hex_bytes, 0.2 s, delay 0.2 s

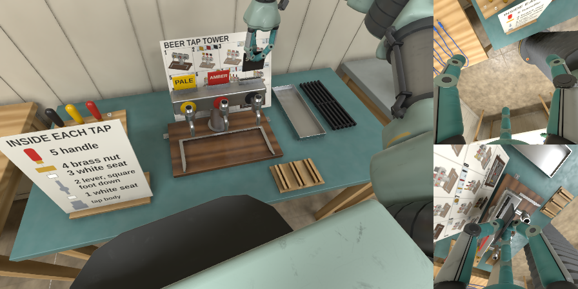R 117 350 576, 0 100 0, 23 -1 -97, 1, tips 0 -12 146, 5 4 146, -6 4 145. L -462 88 115, 0 100 0, 94 0 35, 142, tips 0 82 147, 71 -41 147, -71 -41 147. Base. Head -21 54. Camera 649, 0 81 58, 100 0 0

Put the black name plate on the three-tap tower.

804801801800800800EEF8008008008008008008008008007FA80B7FC800800800000800800800800800800800800800800800800800800
